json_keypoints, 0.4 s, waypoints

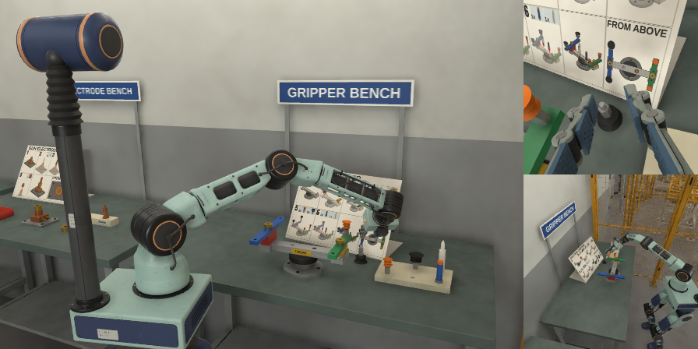R 589 -517 972, 76 18 -63, 23 -97 1, 36. Base. Camera -952 -464 1581, 95 20 -25, 20 -98 -3
{"arm": {"points": [498.0, -537.7, 1047.1, 582.7, -489.2, 971.7, 595.9, -544.0, 972.4]}, "base": [0.0, 0.0, 0.000]}

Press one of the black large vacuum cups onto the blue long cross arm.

{"arm": {"points": [486.1, -533.9, 1028.0, 566.3, -479.0, 952.2, 583.7, -532.5, 952.7]}, "base": [0.1, 0.0, 0.000]}
